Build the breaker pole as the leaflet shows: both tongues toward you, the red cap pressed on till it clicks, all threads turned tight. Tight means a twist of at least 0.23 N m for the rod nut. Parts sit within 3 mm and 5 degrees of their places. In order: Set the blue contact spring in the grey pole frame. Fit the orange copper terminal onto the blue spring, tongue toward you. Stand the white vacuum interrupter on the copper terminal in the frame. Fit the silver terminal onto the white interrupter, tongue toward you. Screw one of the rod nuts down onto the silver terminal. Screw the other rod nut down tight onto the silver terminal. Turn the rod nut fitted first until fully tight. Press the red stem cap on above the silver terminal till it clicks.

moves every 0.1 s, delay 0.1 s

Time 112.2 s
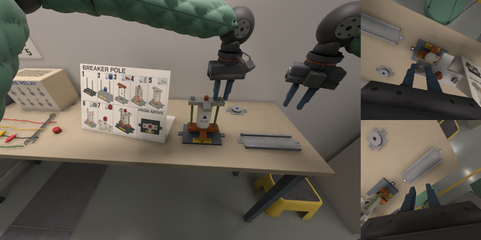C540 R592561342500600500587500450027e688534268 L536563358500600499404500472027e414480339

L499498499501447500473
L499498498500463500500e512483490
L499499499500479500500
L499499499500491500500
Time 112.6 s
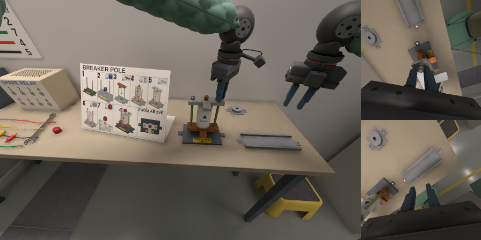C540 R592561343500600500587500450027e688534268 L536563358500600500442500418016e417470333

hold
hold
hold
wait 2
L499499499500519500500
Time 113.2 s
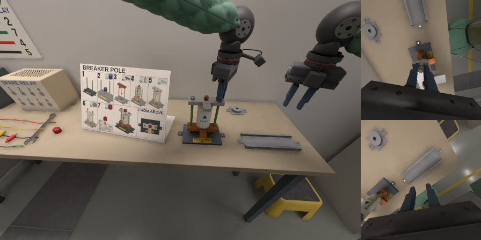C540 R592561343500600500587500450027e688534268 L536563358500600500446500416016e418470333

L499499499500539500500e495525518
L499499499500549500500
L499499499500555500500e494534522
L499499499499557499500e495534520
